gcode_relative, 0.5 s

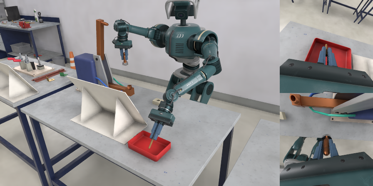R 426 -167 236, 0 0 -100, 51 -86 0, 19. L 724 471 74, 74 24 -62, 31 -95 0, 7. Base. Camera 1266 1132 710, -53 -73 -44, -79 61 -6

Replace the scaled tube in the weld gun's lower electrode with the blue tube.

T1 G91 G1 X0.0 Y0.0 Z0.0 A0.0 B0.0 C0.0 S1.0
T2 G91 G1 X5.3 Y2.6 Z-23.8 A0.0 B0.0 C0.0 S0.0
